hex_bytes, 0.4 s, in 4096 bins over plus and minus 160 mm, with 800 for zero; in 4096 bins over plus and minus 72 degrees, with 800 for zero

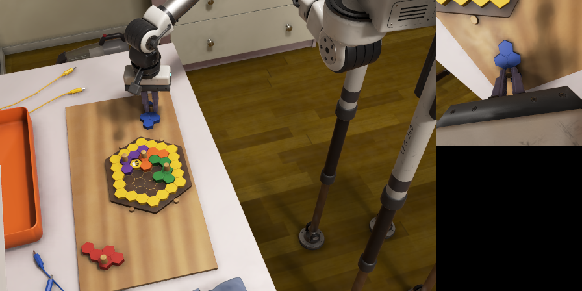R -176 973 1018, -1 100 1, -100 -1 1, 12. Base. Camera 1766, 0 74 67, 100 0 0

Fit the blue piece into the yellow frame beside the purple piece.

8BE7F6669802800888FFF800800800
